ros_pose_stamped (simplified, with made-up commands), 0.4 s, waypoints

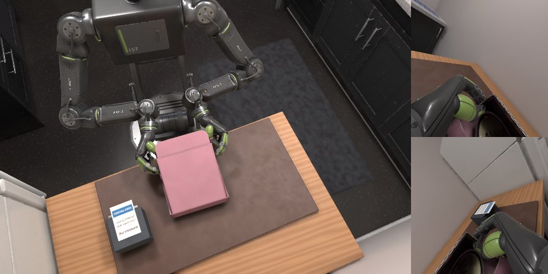R 515 -27 113, 84 48 -23, 49 -87 0, 0, tips 15 37 124, 23 52 125, 7 52 126, -10 43 56, -22 42 51. L 492 173 110, 93 -29 -24, -29 -96 0, 0, tips 15 -37 123, 24 -52 124, 7 -52 125, -10 -43 56, -22 -42 51. Camera 882 89 1139, -41 6 -91, 18 98 -2
right_pose: {position: {x: 0.5147, y: -0.0265, z: 0.1129}, orientation: {x: -0.759, y: -0.199, z: -0.599, w: 0.160}}
right_gripper: {position: 0.0000}
right_thumb: {thumb_x: 0.0146, thumb_y: 0.0367, thumb_z: 0.1238}
right_index: {index_x: 0.0230, index_y: 0.0516, index_z: 0.1247}
right_middle: {middle_x: 0.0073, middle_y: 0.0518, middle_z: 0.1256}
right_ring: {ring_x: -0.0103, ring_y: 0.0431, ring_z: 0.0561}
right_little: {little_x: -0.0220, little_y: 0.0417, little_z: 0.0511}
left_pose: {position: {x: 0.4920, y: 0.1731, z: 0.1103}, orientation: {x: 0.777, y: -0.115, z: 0.611, w: 0.093}}
left_gripper: {position: 0.0000}
left_thumb: {thumb_x: 0.0148, thumb_y: -0.0371, thumb_z: 0.1233}
left_index: {index_x: 0.0237, index_y: -0.0520, index_z: 0.1243}
left_middle: {middle_x: 0.0068, middle_y: -0.0522, middle_z: 0.1248}
left_ring: {ring_x: -0.0100, ring_y: -0.0430, ring_z: 0.0558}
left_little: {little_x: -0.0218, little_y: -0.0416, little_z: 0.0513}

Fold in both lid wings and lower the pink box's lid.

right_pose: {position: {x: 0.5138, y: -0.0234, z: 0.1137}, orientation: {x: -0.764, y: -0.203, z: -0.591, w: 0.163}}
right_gripper: {position: 0.0023}
right_thumb: {thumb_x: 0.0145, thumb_y: 0.0345, thumb_z: 0.1238}
right_index: {index_x: 0.0230, index_y: 0.0538, index_z: 0.1247}
right_middle: {middle_x: 0.0072, middle_y: 0.0538, middle_z: 0.1257}
right_ring: {ring_x: -0.0107, ring_y: 0.0426, ring_z: 0.0557}
right_little: {little_x: -0.0213, little_y: 0.0408, little_z: 0.0517}
left_pose: {position: {x: 0.4919, y: 0.1710, z: 0.1089}, orientation: {x: 0.780, y: -0.119, z: 0.607, w: 0.094}}
left_thumb: {thumb_x: 0.0168, thumb_y: -0.0451, thumb_z: 0.1213}
left_index: {index_x: 0.0223, index_y: -0.0469, index_z: 0.1222}
left_middle: {middle_x: 0.0058, middle_y: -0.0472, middle_z: 0.1229}
left_ring: {ring_x: -0.0101, ring_y: -0.0433, ring_z: 0.0556}
left_little: {little_x: -0.0212, little_y: -0.0407, little_z: 0.0520}
